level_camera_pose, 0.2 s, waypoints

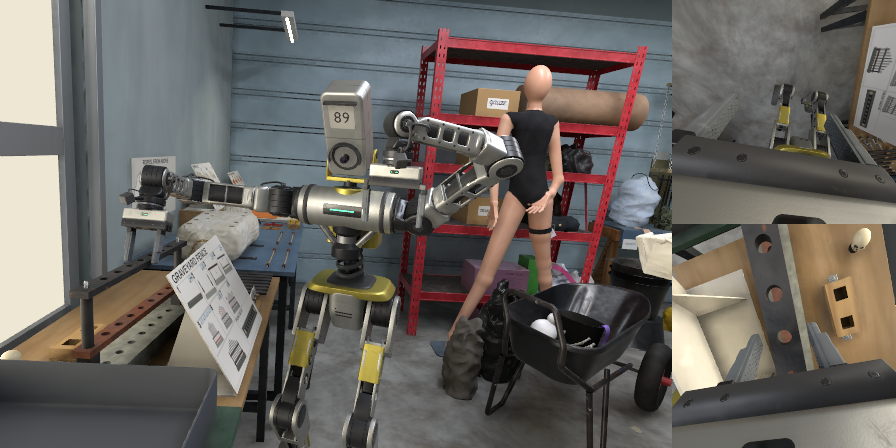R -465 296 1016, -2 94 -34, -100 -1 5, 58. L 136 143 932, 0 100 0, -95 0 30, 110. Base. Camera 541, 1 17 99, 100 -7 0
R384574504498594466400499505058 L534536483500600500405500530110 B500500500

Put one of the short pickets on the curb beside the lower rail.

R384569505
